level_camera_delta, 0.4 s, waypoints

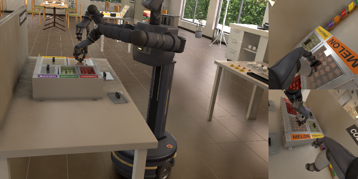R -330 357 1956, 0 100 0, -50 0 -86, 68, tips 15 5 125, 24 88 125, 6 88 125, -10 40 66, -21 39 60. L -305 445 1707, -1 100 -5, 97 3 25, 9, tips 15 -35 124, 23 -59 125, 7 -58 125, -10 -43 56, -22 -42 51. Base. Camera 576, 3 34 94, 100 -9 0

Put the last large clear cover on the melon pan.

R500500500500500500499t500500500i500500500m500500500r500500499l500500500 L500499500500500500509t500505500i500495500m500495500r500500500l501501501 B500500500
